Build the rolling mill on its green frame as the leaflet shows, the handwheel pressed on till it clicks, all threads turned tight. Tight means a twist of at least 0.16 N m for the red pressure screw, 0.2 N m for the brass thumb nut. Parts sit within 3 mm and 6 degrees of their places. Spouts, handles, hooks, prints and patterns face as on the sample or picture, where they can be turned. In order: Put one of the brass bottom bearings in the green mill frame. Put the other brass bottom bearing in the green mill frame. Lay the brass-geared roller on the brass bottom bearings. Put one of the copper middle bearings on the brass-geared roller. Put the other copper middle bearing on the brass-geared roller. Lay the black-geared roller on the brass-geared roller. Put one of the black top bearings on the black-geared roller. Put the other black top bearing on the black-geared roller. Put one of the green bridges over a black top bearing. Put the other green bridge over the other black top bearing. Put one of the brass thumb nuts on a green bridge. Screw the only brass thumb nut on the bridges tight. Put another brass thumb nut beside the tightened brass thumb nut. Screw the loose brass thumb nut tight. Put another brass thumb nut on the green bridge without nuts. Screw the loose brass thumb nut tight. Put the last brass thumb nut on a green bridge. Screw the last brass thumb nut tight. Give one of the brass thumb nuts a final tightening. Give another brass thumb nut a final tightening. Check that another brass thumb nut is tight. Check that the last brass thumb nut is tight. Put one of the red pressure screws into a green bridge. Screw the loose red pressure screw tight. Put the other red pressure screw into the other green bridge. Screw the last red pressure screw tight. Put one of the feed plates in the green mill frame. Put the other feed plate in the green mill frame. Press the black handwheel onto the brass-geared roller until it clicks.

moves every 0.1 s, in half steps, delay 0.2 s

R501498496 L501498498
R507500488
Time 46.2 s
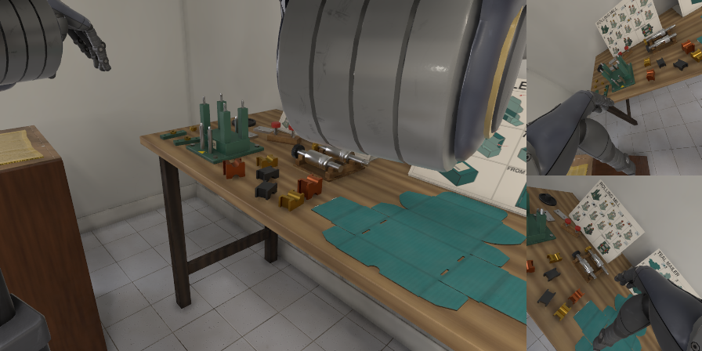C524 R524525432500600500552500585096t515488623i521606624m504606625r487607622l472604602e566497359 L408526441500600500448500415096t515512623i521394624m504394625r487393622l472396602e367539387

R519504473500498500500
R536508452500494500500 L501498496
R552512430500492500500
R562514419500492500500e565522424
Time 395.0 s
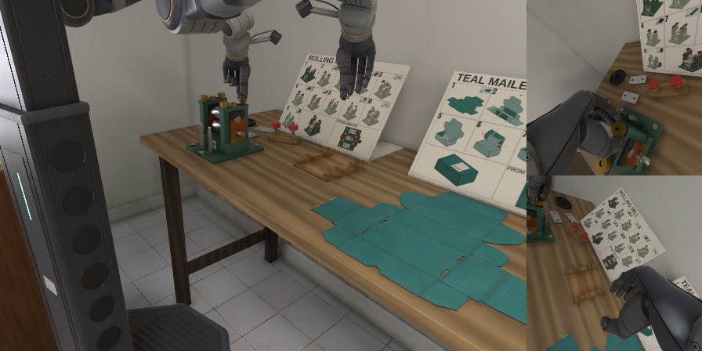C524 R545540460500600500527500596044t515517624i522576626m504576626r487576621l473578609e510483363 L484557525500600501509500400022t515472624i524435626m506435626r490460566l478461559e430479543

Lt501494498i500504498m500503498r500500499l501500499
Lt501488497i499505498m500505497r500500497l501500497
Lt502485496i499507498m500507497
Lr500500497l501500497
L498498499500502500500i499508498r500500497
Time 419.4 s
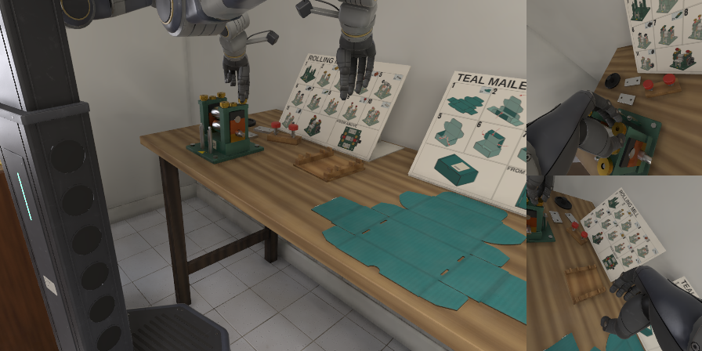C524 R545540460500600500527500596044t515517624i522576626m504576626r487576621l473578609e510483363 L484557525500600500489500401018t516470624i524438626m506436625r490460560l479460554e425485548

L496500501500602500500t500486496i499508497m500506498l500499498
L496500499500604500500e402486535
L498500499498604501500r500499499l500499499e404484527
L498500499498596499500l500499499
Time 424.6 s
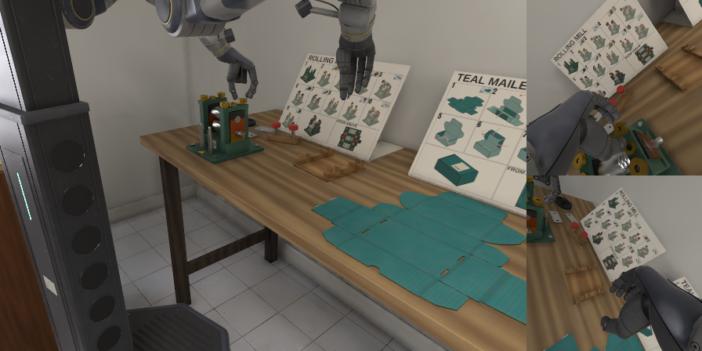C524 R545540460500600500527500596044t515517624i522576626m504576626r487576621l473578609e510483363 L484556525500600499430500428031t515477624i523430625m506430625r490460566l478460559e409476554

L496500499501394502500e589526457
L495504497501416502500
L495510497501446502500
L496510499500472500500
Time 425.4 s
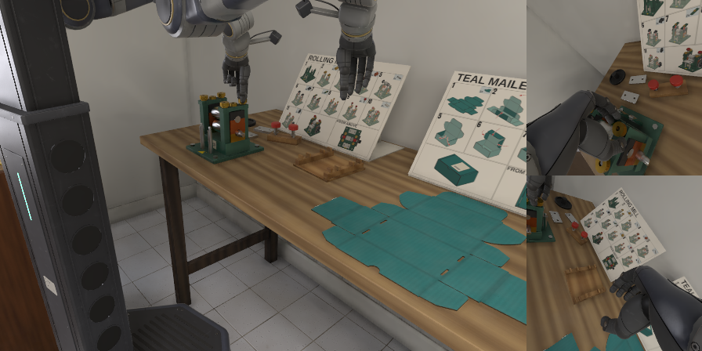C524 R545540460500600500527500596044t515517624i522576626m504576626r487576621l473578609e510483363 L484557525500600500509500400031t515477624i523430625m506430625r490460566l478460559e429483545

Lt500496500i500505500m500505500
Li500505500
Lt500497500i500505500m500505500
Lt500497500i500505500m500505500
Lt500497500i500501500m500505500
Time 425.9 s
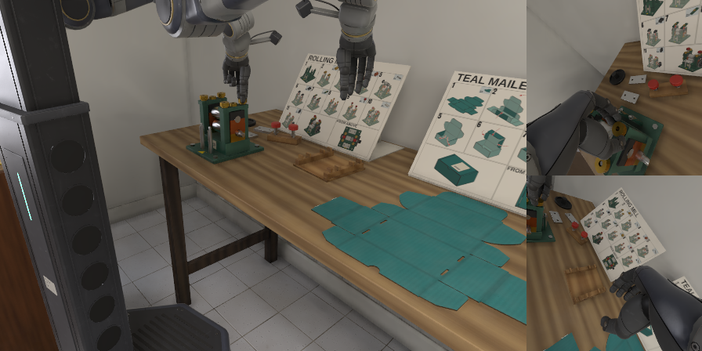C524 R545540460500600500527500596044t515517624i522576626m504576626r487576621l473578609e510483363 L484557525500600500509500400023t515473624i524435626m506435625r490460566l478460559e429483545

Li500502499m500501499
Lt500492498i499505498m500503498r500499498l500500498
Lt501488497i499507498m499505498r500500497
L498500499500502500500m499505498r500500497l501500497
L498500499500508500500t501488497i499508498m500506498r500500497
L498500499500518500500r500500497l501499498e491490505
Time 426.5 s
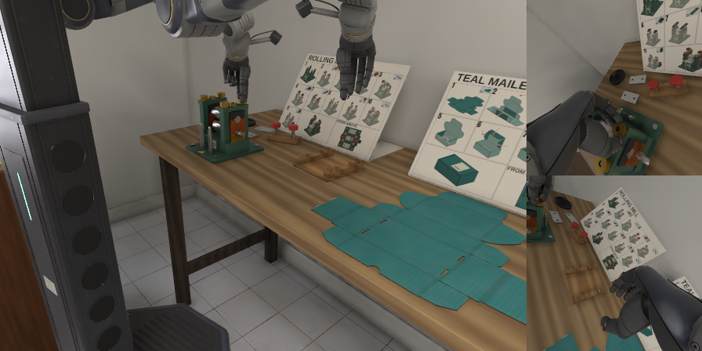C524 R545540460500600500527500596044t515517624i522576626m504576626r487576621l473578609e510483363 L484557525500600500509500400019t515471624i524437625m506437625r490460563l478460557e429483545

L498500499500530500500m500507498r500500497l501499498
L498500499500558500500r500500497l500500498e463480522
L498500501500586500500t500487497l500500498
L496500501500600500500t500487496r500499497l500500498e416478540
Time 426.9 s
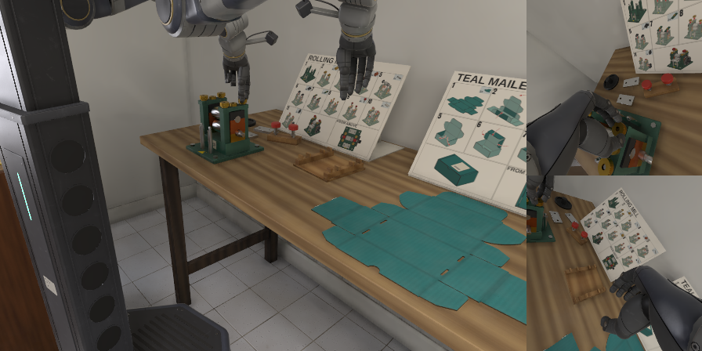C524 R545540460500600500527500596044t515517624i522576626m504576626r487576621l473578609e510483363 L484557525500600500490500400018t516471624i524438625m506437625r490460560l479460554e427482546

L496500499500604500500l500499498e405482539
L498500499498604501500e401486533
L498502499498602499500e409488523
L498502499499586498500m500506497r500499499l500499499e433482512
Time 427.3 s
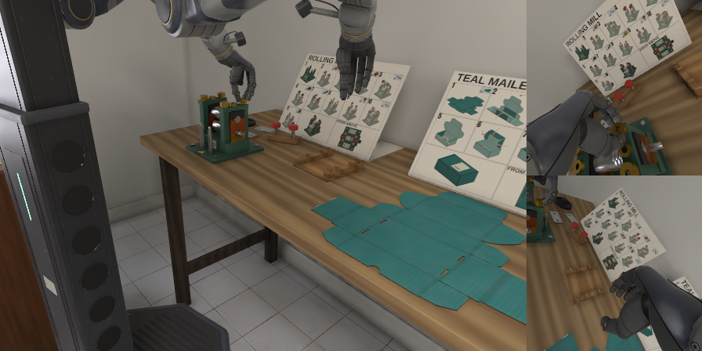C524 R545540460500600500527500596044t515517624i522576626m504576626r487576621l473578609e510483363 L484557525499600500418499442018t516470624i524438625m506438625r490459557l478459552e406476555

L496500499499566498500e462474499
L498500499498556501500
L498500499500552500500i498508498r499499500
L498500501499552498500
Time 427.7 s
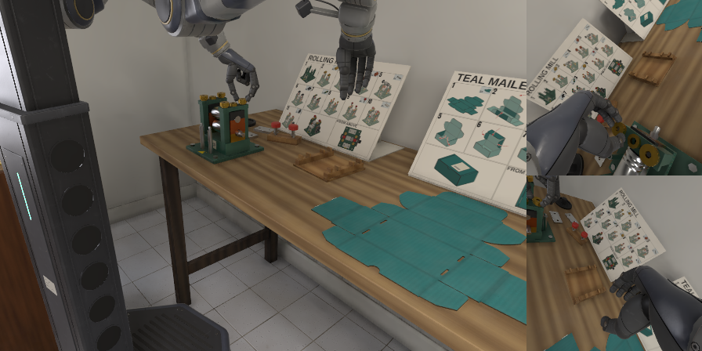C524 R545540460500600500527500596044t515517624i522576626m504576626r487576621l473578609e510483363 L484557525499600500400499494018t516470624i524438625m506437625r490458556l478458551e395471556

L498500501499552498500t499490497i499507498m500505498e480544516
L498500501500552500500
L498500499500554500500t499488497i499508498m500506498
L498500499500564500500
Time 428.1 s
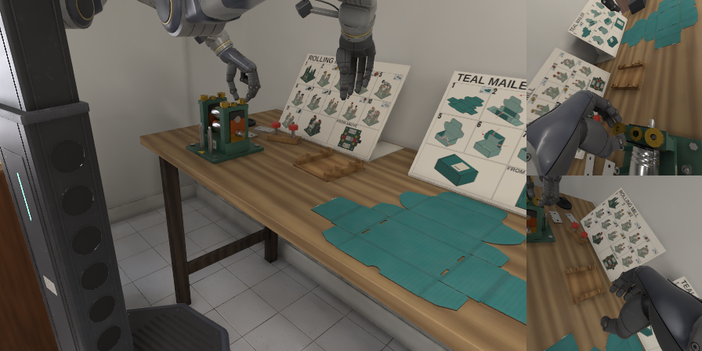C524 R545540460500600500527500596044t515517624i522576626m504576626r487576621l473578609e510483363 L484557525500600500405500532018t516471624i524438626m506438625r490458556l478458551e391480559

L498500501500574500500e516576506
L498502501500584500500
L498500501502594499500e564548489
L498502501502602499500
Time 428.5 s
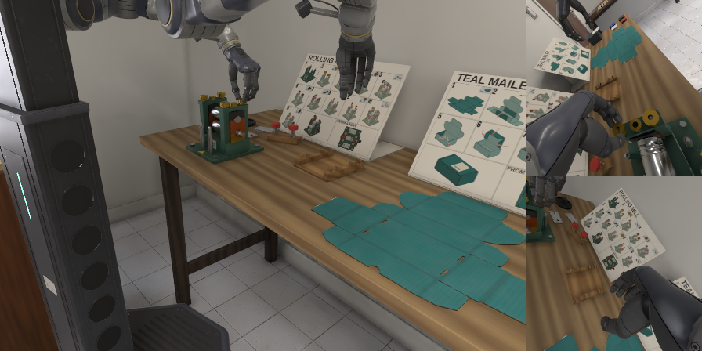C524 R545540460500600500527500596044t515517624i522576626m504576626r487576621l473578609e509484363 L484557525499600500435500576017t515471624i524438626m506438625r490458556l478458551e395497561

L498504499500604500500t500490497i499506497m500504498e600510472
L496508501500604500500t501497499i499504498m500504499l501501501
L498506501502604499500t501495499r500500501e603500455
L498506501502598499500t501494499i500503500
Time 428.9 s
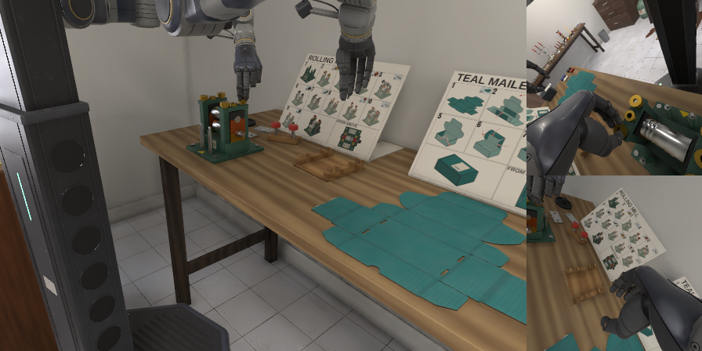C524 R545540460500600500527500596044t515517624i522576626m504576626r487576621l473578609e510484363 L484557525500600499506501600010t515465622i523442624m506439624r490458556l478458551e414501555

L496506501502582499500t500493498i500504499m500505498e570492456
L496506501502560499500t500492498
L498506501502530501500
hold
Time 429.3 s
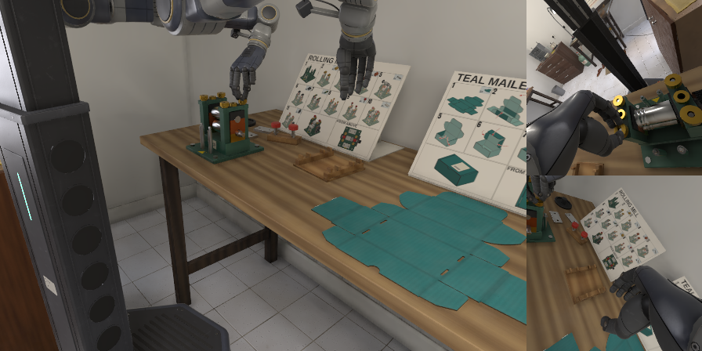C524 R545540460500600500527500596044t515517624i522576626m504576626r487576621l473578609e510482363 L484557524500600498562501578009t516466623i524443624m506440625r490458557l479459552e429499546

Lt500491497i499504499r500499499l500499499
hold
L498506501504498499500t500492498i499503499
L498502501504496499500t500498499i500498500m500500499r500502502l500501501
L499498502502488499500t499506501i500491501m500493500r500504505l501501504
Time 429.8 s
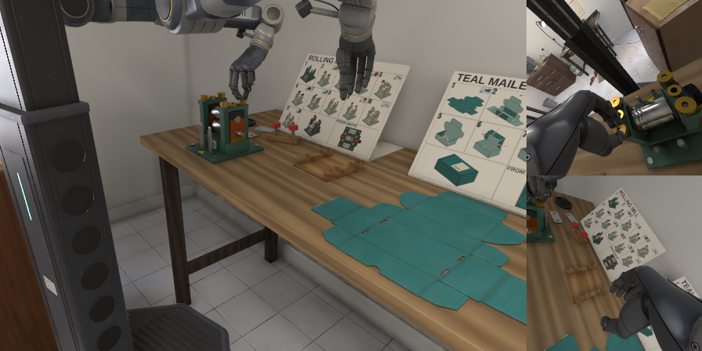C524 R545540460500600500527500596044t515517624i522576626m504576626r487576621l473578609e510483363 L484556524499600499565501576009t516466623i524443624m506440625r490457556l478458551e430499546

L499496502502474499500t499510501i501488501m500490500r500502508l501502508
L496494501502456499500t499512502i500489501m500491501l501502506
L496496501502426499500t500507501i500495500m500496501l500501504e436506538
L496498501501404498500r500500502
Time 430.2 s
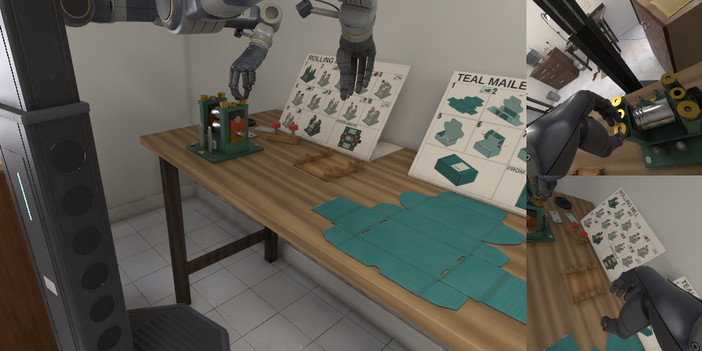C524 R545540460500600500527500596044t515517624i522576626m504576626r487576621l473578609e510483363 L484556525500600500553500585024t515472624i524433625m506432625r490460563l479460557e426500549

L496498501499396498500e399508545
L498498499499394498500
L498500499500394500500t500499500e400490528
L498498499500398500500
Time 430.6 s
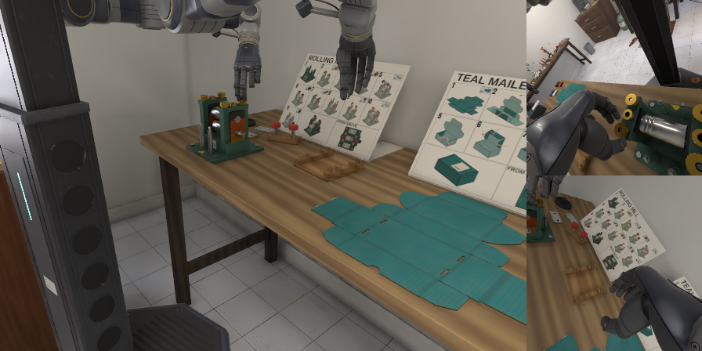C524 R545540460500600500527500596044t515517624i522576626m504576626r487576621l473578609e510482363 L484556525500600500495500600031t515477625i524430625m506430625r490460566l479461559e411501556

Re504498505 L498498501499404498500e431456512
L498500499499412498500e451420504
L498498499499426498500
L498498499500438500500
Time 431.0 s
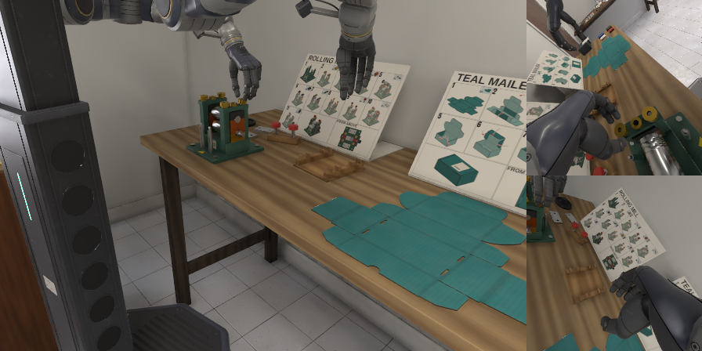C524 R545540460500600500527500596044t515517624i522576626m504576626r487576621l473578609e510482363 L484556525500600500422500562031t515476625i524430625m506430625r490460566l479461559e390491561

L498500499500444500500
L498500499500448500500e523426481
L498498499500448500500e523454485
L498498499499446498500
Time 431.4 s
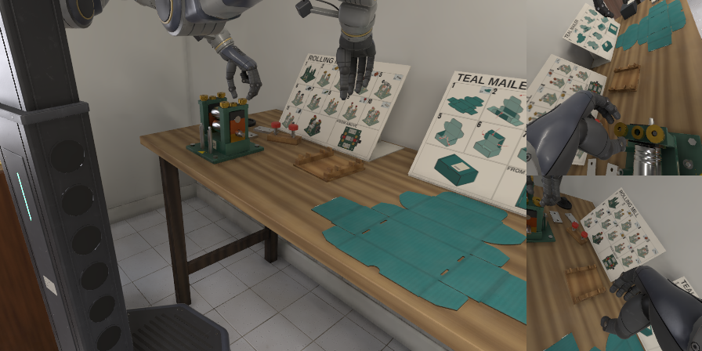C524 R545540460500600500527500596044t515517624i522576626m504576626r487576621l473578609e510482363 L484556525500600500402500521031t515476625i524430625m506430625r490460566l479461559e392473557

L498500501499444498500
L500498500500442500500
L500498500500426500500e549514496
L499498498499408498500e573512487
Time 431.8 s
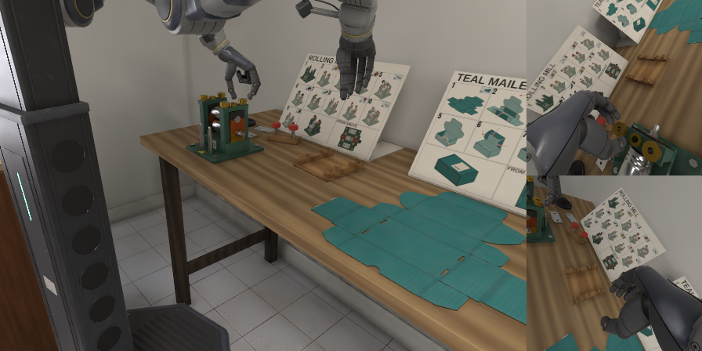C524 R545540460500600500527500596044t515517624i522576626m504576626r487576621l473578609e510482363 L484556525500600500402500480031t515476625i524430625m506430625r490460566l479461559e397471556

L499498498499398498500
L500498500500396500500e597516467
L498500499501394502500
L496500499501396502500e587524457
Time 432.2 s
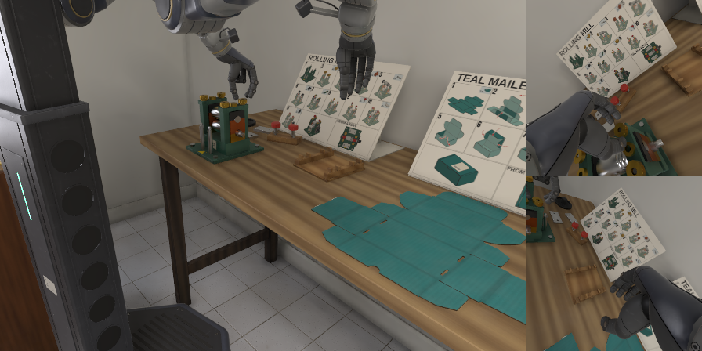C524 R545540460500600500527500596044t515517624i522576626m504576626r487576621l473578609e510482363 L484556525501600499437500423031t515476625i524430625m506430625r490460566l479461559e415474551

L493506498501420502500
L496512499500448500500
L496510499500474500500
hold
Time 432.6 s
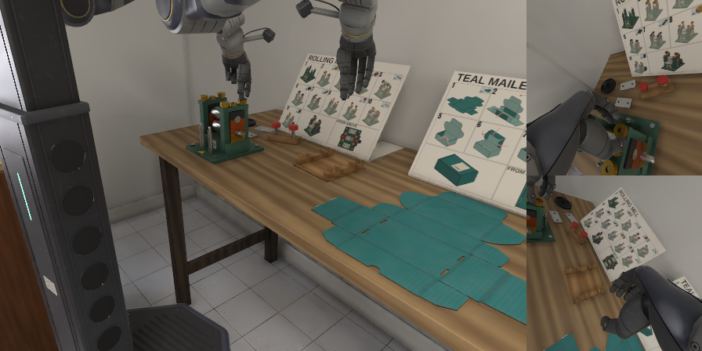C524 R545540460500600500527500596044t515517624i522576626m504576626r487576621l473578609e510482363 L484557525500600500498500400031t515476625i524430625m506430625r490460566l479461559e428480545

hold
hold
Lt500496500i500502500m500504500
Lt500495500i500504500m500505500
Lt500495500m500505500
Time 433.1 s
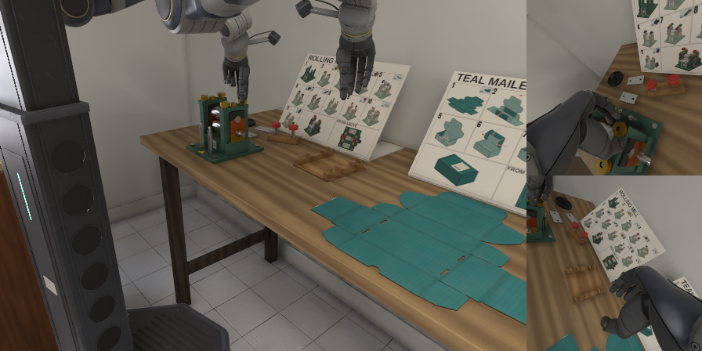C524 R545540460500600500527500596044t515517624i522576626m504576626r487576621l473578609e510482363 L484557525500600500505500400030t515476625i524430625m506430625r490460566l479461559e429480544

Lt500495500i500504500m500506500
Lt500500499i500504501m500506500
Li500504500m500500499
Lt500498500i500501500m500502499
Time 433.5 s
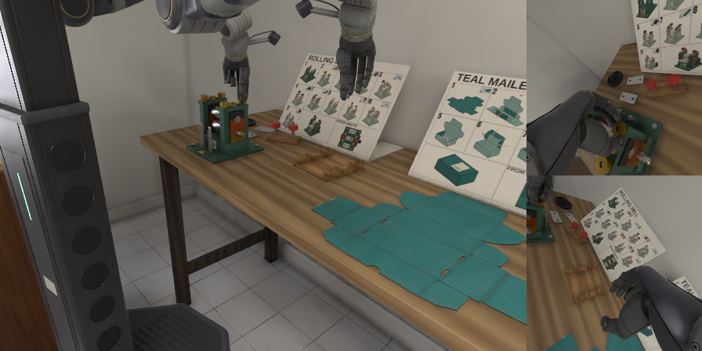C524 R545540460500600500527500596044t515517624i522576626m504576626r487576621l473578609e510482363 L484557525500600500505500400021t515472624i524436626m506437626r490460566l479461559e429480544

Lt501491499i499501499m500504498r500500499
Lt501487497i499503498m500507498r500500497l500500497
L498500499i499504499l501500497
Lr500500497
L498500501500502500500i500505499r500500497l501499498
L498500501500508500500m499508497l501500498
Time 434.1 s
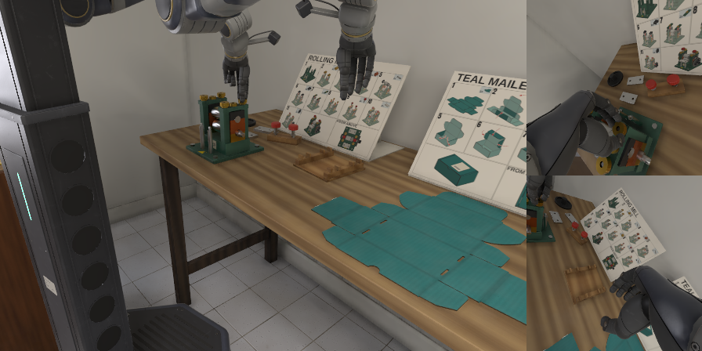C524 R545540460500600500527500596044t515517624i522576626m504576626r487576621l473578609e510482363 L484557525500600500505500400018t515470624i523436625m507436626r490460563l479461557e429480544

L498500501500520500500t502488497i499506498r500500497l500500498e489490505
L498502501500534500500t502486496m499509497l500500498
L498502501500560500500m500508497r500499497l500500498e459482523
L498500501498586501500t500485496l500499498
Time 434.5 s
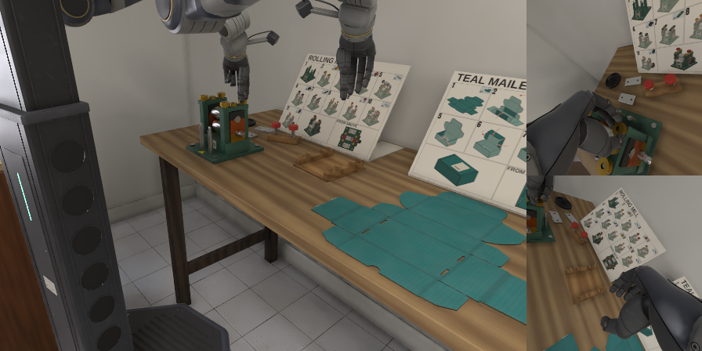C524 R545540460500600500527500596044t515517624i522576626m504576626r487576621l473578609e510482363 L484557525500600500494500400017t516470624i524437625m506438626r490460560l479460554e427479546

L498502501498600501500r500499498e416480540
L498502499499604498500r500499499l500499499e408478536
L498502499499604498500
L498502499500600500500e416486521
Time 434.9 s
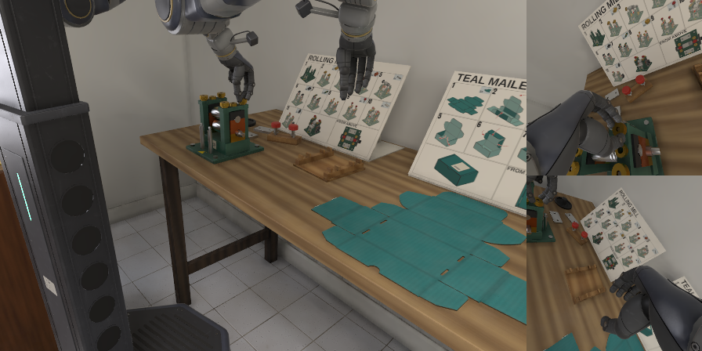C524 R545540460500600500527500596044t515517624i522576626m504576626r487576621l473578609e510482363 L484557525499600500435499424017t516470624i523437625m506438625r490459557l478459552e410474553

L498502499499582498500r499499499l500499499
L498502499499562498500e470474496
L498502499499552498500
L498502499500548500500
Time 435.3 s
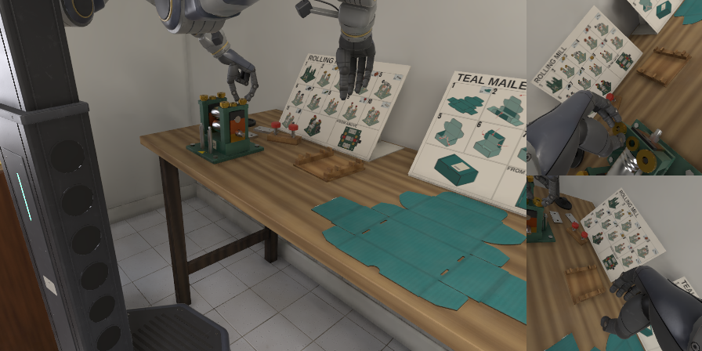C524 R545540460500600500527500596044t515517624i522576626m504576626r487576621l473578609e510482363 L484558525499600500402500481017t516470624i523437625m506438625r490458556l478458551e397469555

L498502499498548501500t499486495r500499500e476538518
L498502499498550499500
L498502499498550499500
L498502499500550500500
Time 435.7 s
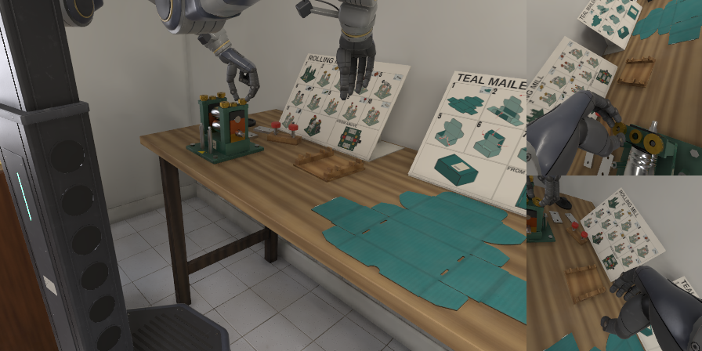C524 R545540460500600500527500596044t515517624i522576626m504576626r487576621l473578609e510482363 L484557525499600500402499517017t516470624i523437625m506438625r490458556l478458551e392475558

L499502498500558500500
L499502498500572500500t498487496e514582506
L498502499498582501500t498489498m500506498
L498502499498592501500t497494499i500502500m500503499r500500501l501501501e558556491
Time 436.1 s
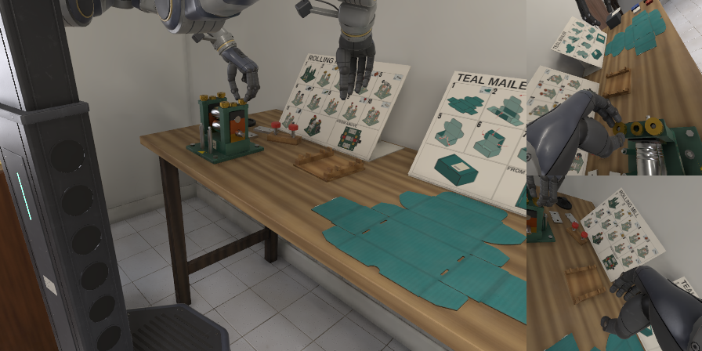C524 R545540460500600500527500596044t515517624i522576626m504576626r487576621l473578609e510482363 L484557525500600501417499556016t516469624i523437625m506438625r490457556l478458551e392492561

L498502499498600501500m500504499r500501502l501501502
L498504499500604500500e593520475
L497504497500604500500i499504499r500501502l500501502e600504466
L495502497499604502500
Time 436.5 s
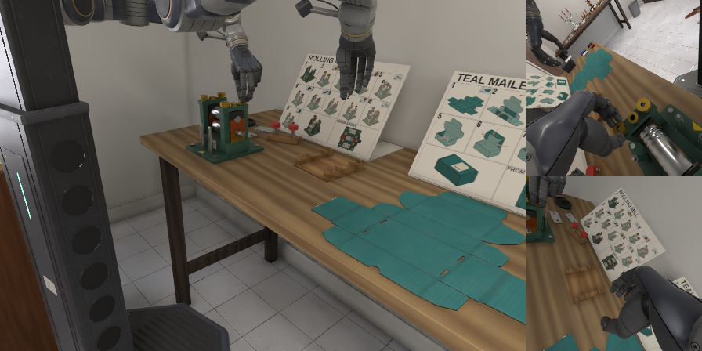C524 R545540460500600500527500596044t515517624i522576626m504576626r487576621l473578609e510482363 L484557525500600500472500596017t515469624i524436626m506438626r490458558l479459552e407500558

L493502498499602502500m501501499r500500502l500501502e598490450
L491504498501588502500t501495499i500505498
L492502500501568502500l501500501
L492502502501538502500
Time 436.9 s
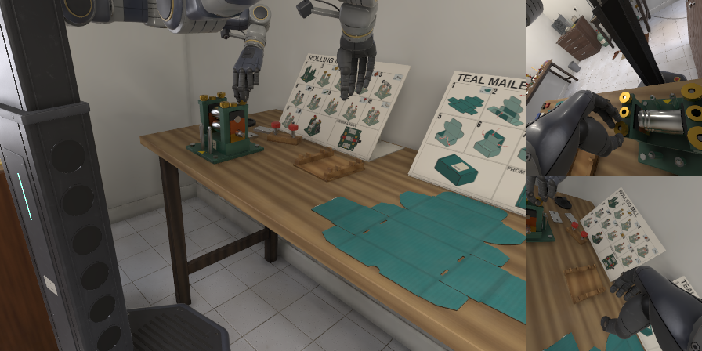C524 R545540460500600500527500596044t515517624i522576626m504576626r487576621l473578609e510482363 L485557525501600500545500589016t513469624i523436626m506440625r490459560l478460554e426499548

L492502502501514502500
hold
Li499505499m500499500
Lt499495499i499504500
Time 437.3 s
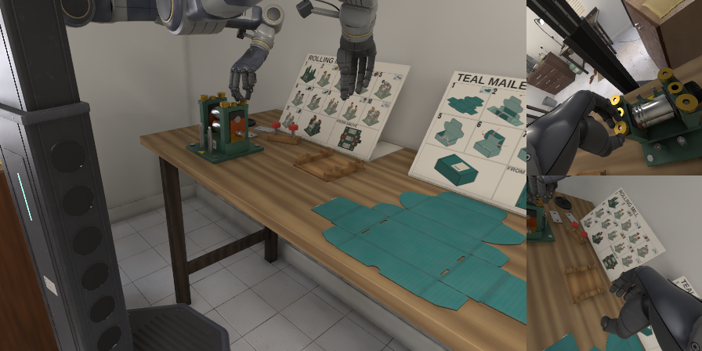C524 R545540460500600500527500596044t515517624i522576626m504576626r487576621l473578609e510482363 L485557524501600499565500576016t515469624i524436625m506440625r490458560l479460555e430499546

Lt500498500i500501500m500499500
Lt501501500i500499500
Lt501502500i500497500m500499500
Lt501503500i500496500m500497500
